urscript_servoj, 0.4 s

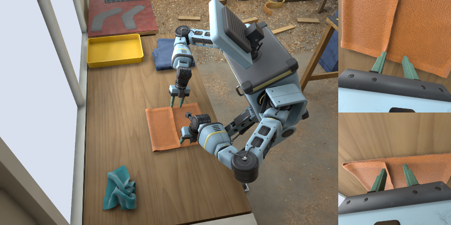R joints 110 43 -95 125 -114 70 -7, 445 -112 34, 23 22 -95, -97 -2 -24, 43. L joints 114 49 -101 126 -114 66 -7, 449 149 33, 25 -21 -95, -97 -3 -25, 43. Torso joints 379. Base. Camera 697 941 1198, -13 -65 -75, -98 20 0
servoj([1.9190, 0.7505, -1.6592, 2.1798, -1.9960, 1.2290, -0.1284]) # right
rq_move(155) # right
servoj([1.9982, 0.8505, -1.7553, 2.2067, -1.9873, 1.1585, -0.1290]) # left
rq_move(156) # left
set_torso([0.379])
set_base([0.000, 0.000, 0.0000])

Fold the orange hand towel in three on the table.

servoj([1.9310, 0.7672, -1.6656, 2.2559, -1.8764, 1.2578, -0.0828]) # right
servoj([1.9936, 0.8723, -1.7423, 2.2819, -1.8690, 1.2069, -0.1039]) # left
